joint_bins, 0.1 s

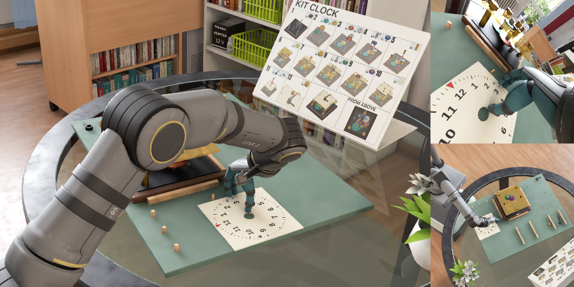R joints 20 38 4 81 41 57 -97, 561 -48 26, 1 0 -100, 54 84 1, 49, tips 13 10 104, 20 71 105, 6 73 105. Torso joints 229. Base. Camera -246 -419 649, 77 41 -49, 49 -87 3

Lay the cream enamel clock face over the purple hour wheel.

128 129 126 126 129 124 136 152 128 127 128 128 128 128 128 128 128 128 128 128 128
